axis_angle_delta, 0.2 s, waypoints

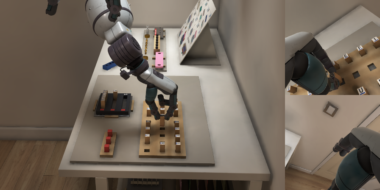R 670 -182 522, 0 0 -100, 100 0 0, 119, tips 21 -14 152, 30 130 154, 6 130 155. L 790 176 75, 1 2 -100, -98 -21 -1, 0, tips 22 -44 153, 25 -74 154, 9 -54 86. Camera 984 -1036 768, -19 87 -45, 98 21 -1

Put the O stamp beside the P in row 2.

right position: 0.0 0.0 0.0; index: 0.0 0.0 0.0; middle: 0.0 0.0 0.0
left position: -1.7 1.4 2.7; rotation: -0.28 0.95 0.10 0.2; gripper: 0.0; thumb: 0.1 -0.9 -0.3; index: 0.1 0.8 -0.3; middle: 0.0 0.0 -0.3
